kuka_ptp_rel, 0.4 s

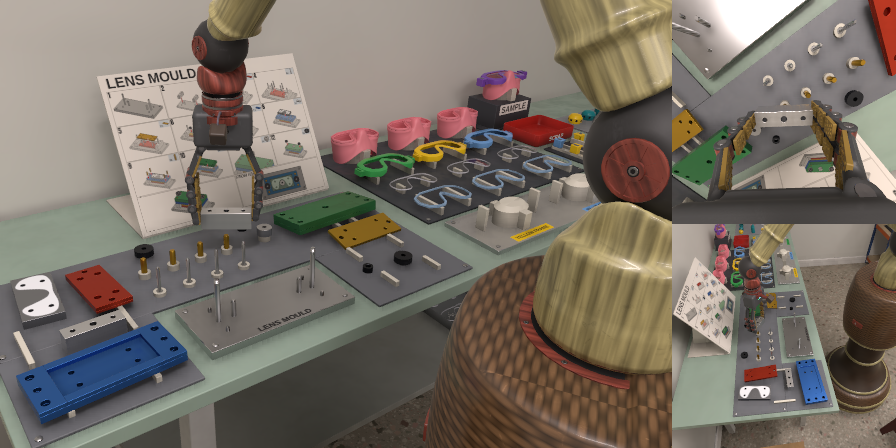R joints 22 34 24 80 0 41 40, 632 -245 85, 1 0 -100, 88 47 1, 83. Torso joints 235. Base. Camera 108 604 573, 32 -83 -46, -93 -38 4

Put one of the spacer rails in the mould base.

PTP_REL {A1 1.35, A2 -12.74, A3 4.32, A4 13.96, A5 0.03, A6 -5.38, A7 27.50}
GRIP(69.0)
